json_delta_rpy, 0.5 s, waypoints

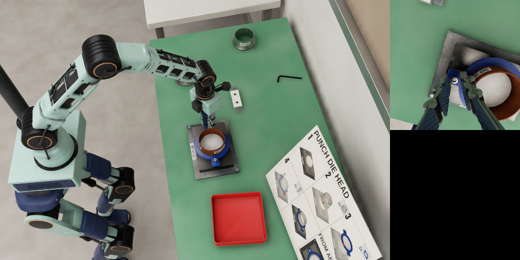R 547 124 69, -1 -1 -100, 63 -77 0, 21. Base. Camera 561 -768 1446, -4 53 -85, 100 -5 -8

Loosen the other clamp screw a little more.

{"arm": {"grip": 0.05}}
